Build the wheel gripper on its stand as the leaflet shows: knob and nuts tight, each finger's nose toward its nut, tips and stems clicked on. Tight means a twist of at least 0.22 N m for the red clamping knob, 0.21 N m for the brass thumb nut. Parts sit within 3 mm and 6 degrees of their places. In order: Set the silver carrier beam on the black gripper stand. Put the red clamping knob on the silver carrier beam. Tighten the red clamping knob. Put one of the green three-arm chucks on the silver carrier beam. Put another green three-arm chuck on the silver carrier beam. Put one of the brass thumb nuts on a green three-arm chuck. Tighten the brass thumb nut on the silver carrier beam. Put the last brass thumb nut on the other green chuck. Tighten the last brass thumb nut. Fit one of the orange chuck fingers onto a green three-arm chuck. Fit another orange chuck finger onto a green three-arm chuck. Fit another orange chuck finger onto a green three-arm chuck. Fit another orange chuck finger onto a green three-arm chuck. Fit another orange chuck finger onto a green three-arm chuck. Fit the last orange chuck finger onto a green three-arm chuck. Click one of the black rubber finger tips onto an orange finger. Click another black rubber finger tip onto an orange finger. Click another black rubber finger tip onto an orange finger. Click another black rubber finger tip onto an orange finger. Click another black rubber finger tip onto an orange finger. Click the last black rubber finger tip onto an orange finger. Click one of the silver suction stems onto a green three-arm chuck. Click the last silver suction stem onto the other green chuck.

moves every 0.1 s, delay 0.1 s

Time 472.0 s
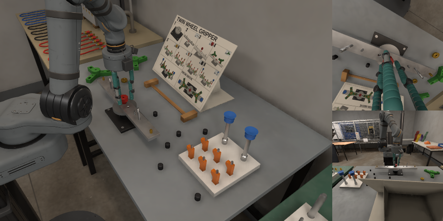C538 R454642450501600498402500483045e438532408

R486472524499492500500
R478477538499487500512
R472486549500484500500
R469492554500482501500
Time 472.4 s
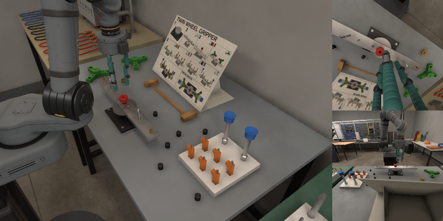C538 R449630460501600498404500472046e435530410

R467497555500481501500
R467500556501481500500
R467502556501481500500
R467503555501481501500
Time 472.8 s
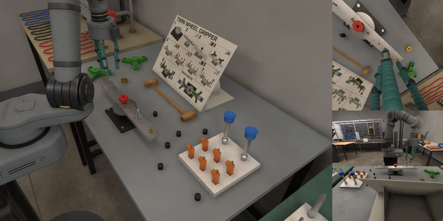C538 R435628484501600498415499447057e431534430

R468505555501481501500
R469507555502481500500
R469511554502481500500
R469516552502481500500
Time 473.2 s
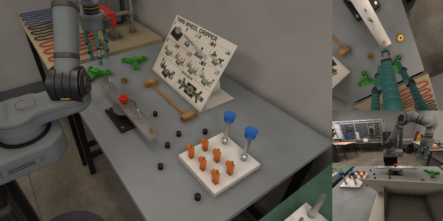C538 R421630508500600498434498425057e423542452

R472526548502481500500
R476535542502482500500
R484538530502486500500
R492536517502491500500
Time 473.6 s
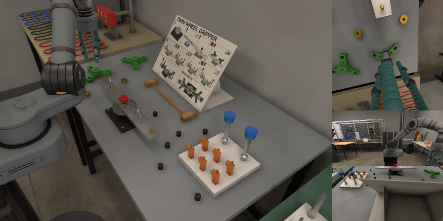C538 R409640528500600498457498409057e414554472

R498527507
R500517502502499501500e504511500
R501508500e504505498
R501503500501500500500e501500498
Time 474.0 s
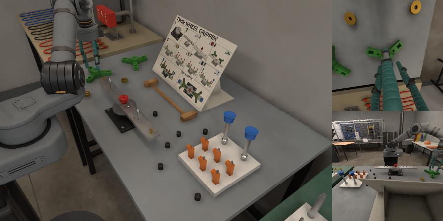C538 R407653533500600499465499406057e413562477

Re500499499
hold
hold
hold
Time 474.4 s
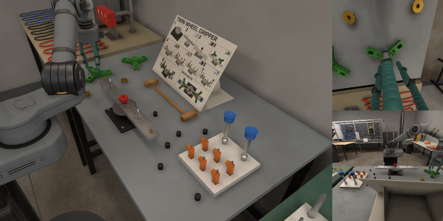C538 R407653533500600500465500406057e413562477

hold
R500504500
R501508500
R502514501
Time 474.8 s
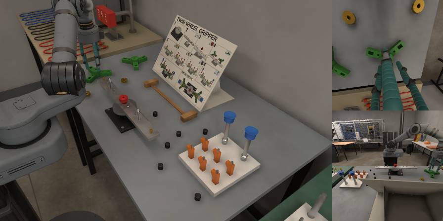C538 R407655533500600500465500406057e413563477

R501517501
R500515500
R500509500500500500473
R500504500
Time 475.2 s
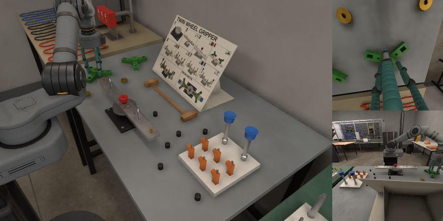C538 R407661533500600500465500406057e413566478

hold
hold
hold
hold
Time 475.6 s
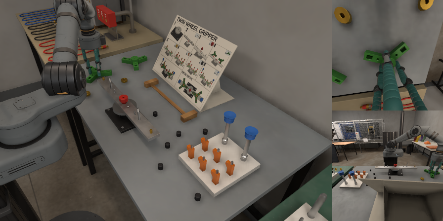C538 R407661533500600500465500406044e413566479

hold
hold
R501499500
R501495500
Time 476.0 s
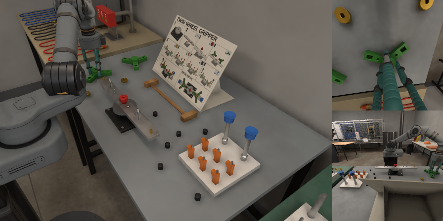C538 R407661533500600500465500406043e413566479

R500488500
R500476498
R502464495
R507455489
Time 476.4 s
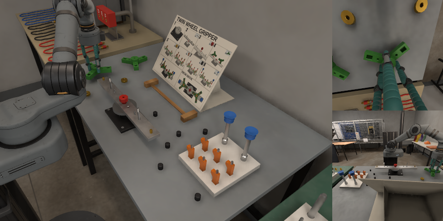C538 R408654533500600500465500406043e413563477

R512451481500501500500
R518454470
R522460462499502500500
R526468456
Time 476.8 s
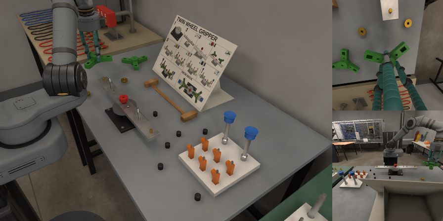C538 R414635523500600501464501407043e417551467

R528476452
R530483450499501500500
R531487448499502500500
R531490447
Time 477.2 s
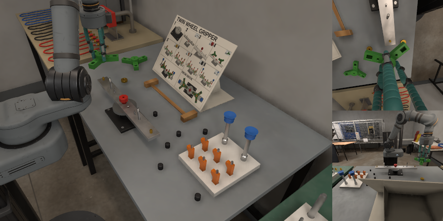C538 R426625502500600501462501407043e425539446

R531492448498502500500
R531493448
R531493448499501500500
R531492447499502500500
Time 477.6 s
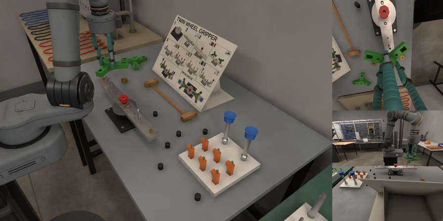C538 R439622480500600501460501408043e431532426

R531492447
R531493448499501500500
R531493448499502500500
R531494448
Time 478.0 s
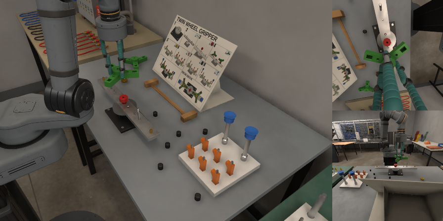C538 R453619457500600501458501409043e434529405

R531497448499502500500e503499465
R531502449
R529507452499501500500
R522514462
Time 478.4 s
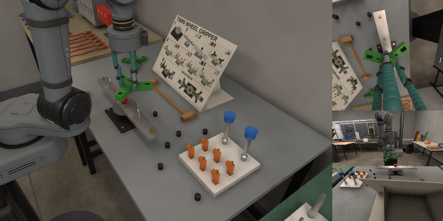C538 R466619435499600501456500410043e435528389

R515520474499501499500
R508518487
R503512496
R500505499
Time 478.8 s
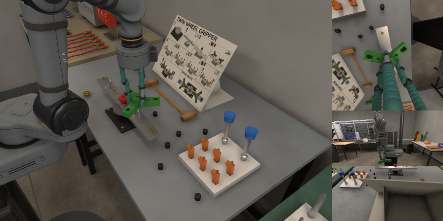C538 R472627425500600500455500411043e436528385

hold
hold
R500499500
hold
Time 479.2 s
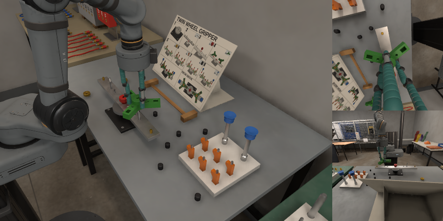C538 R472628425500600500455500411043e436528385

hold
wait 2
R499500501500499500500
R499500501500498501500
R499502501
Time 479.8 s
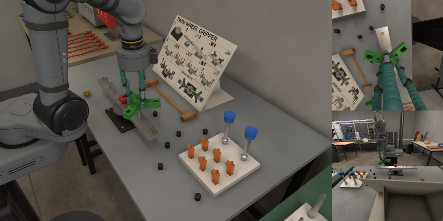C538 R472628425500600500456500410043e436528385

R500504500
R500505500
R499504500
R500504500
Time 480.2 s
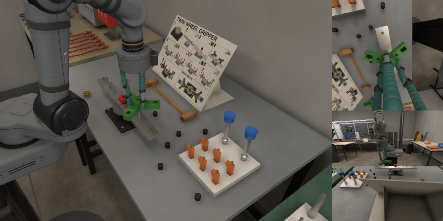C538 R471630425499600500457500410043e437529386

R500504500
R500505500
R500504500
R500504500
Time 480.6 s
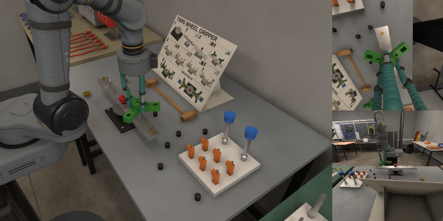C538 R471632425499600500457500410043e438529387

R500504500
R500504500
R500505500
R500505501
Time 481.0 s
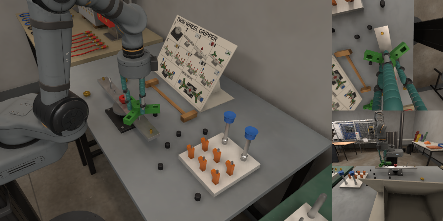C538 R471634425499600500457500410043e439529388

R500504501
R500504500
R500504500
R500504500
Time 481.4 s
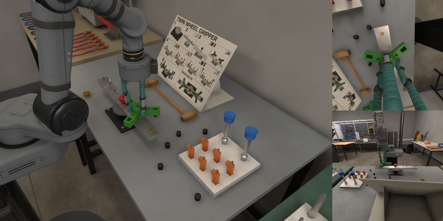C538 R471637425499600500457500410043e440529389

R500505500
R500505500
R500504500
R500504501
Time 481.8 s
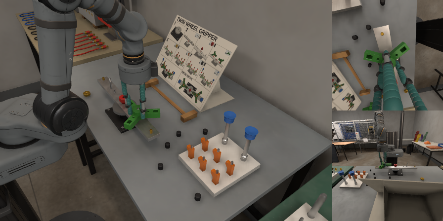C538 R471640425499600500457500410043e441530390

R500505501
R500504500
R500504500
R500504500
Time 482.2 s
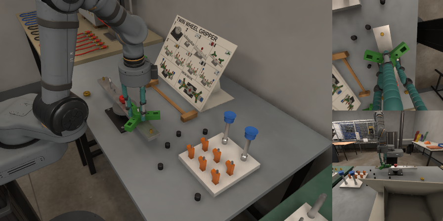C538 R471642425499600500457500410043e442530391

R500503500
R500499500
hold
hold
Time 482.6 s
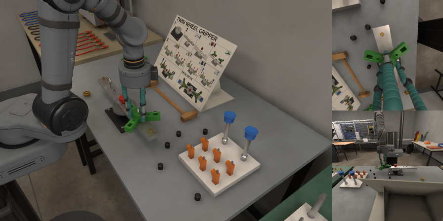C538 R471643425499600500457500410043e442530392

hold
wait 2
R500500500500500500514
R500500500500500500510
hold
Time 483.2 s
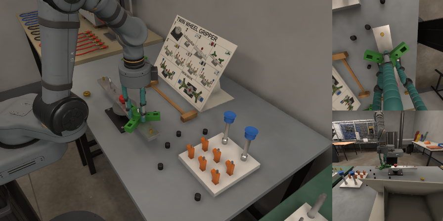C538 R471643425499600500457500410045e442530392

hold
R500499500
R500495500
R500488501
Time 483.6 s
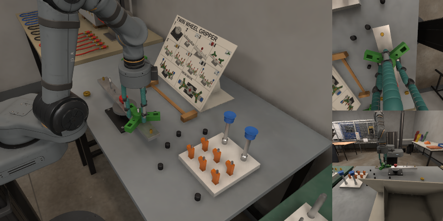C538 R471643425499600500457500410053e442530392

R499479503
R498472509500499500500
R496474525501497500500
R494481542502495500504
